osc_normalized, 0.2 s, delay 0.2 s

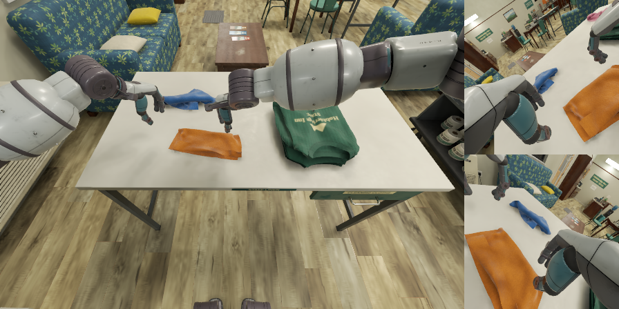R 706 25 898, -4 1 -100, 96 29 -3, 32, tips 22 32 153, 30 85 155, 6 84 155. L 726 298 931, 1 -1 -100, -96 30 -1, 50, tips 21 -23 153, 30 -93 155, 6 -93 155. Base. Head 0 55. Camera 192 0 1423, 57 0 -82, 0 -100 0

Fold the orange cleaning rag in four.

[0.010, -0.060, -0.021, -0.005, 0.010, -0.186, 0.45, 0.000, 0.000, 0.000, 0.000, 0.000, 0.000, 0.000, 0.000, 0.000, 0.019, -0.117, -0.058, 0.008, 0.027, 0.049, 0.17, 0.000, 0.000, 0.000, 0.000, 0.000, 0.000, 0.000, 0.000, 0.000, 0.000, 0.000, 0.000, 0.000, 0.000]
